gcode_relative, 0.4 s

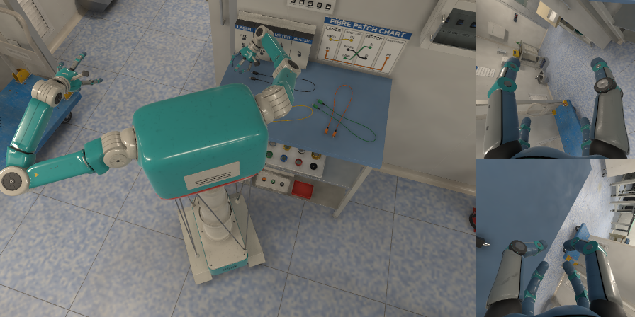R 542 -294 88, -8 68 -73, 66 58 47, 38, tips 0 -26 123, 25 0 123, 0 25 123, -25 0 123. L 384 357 428, 80 -37 -47, -54 -79 -30, 126, tips 0 73 123, 73 0 123, 0 -73 123, -73 0 123. Base. Camera -652 70 1364, 47 -14 -87, -30 -95 -1

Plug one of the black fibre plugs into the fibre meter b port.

T1 G91 G1 X-1.5 Y-53.9 Z-1.7 A-0.3 B0.1 C-16.0 S38.3
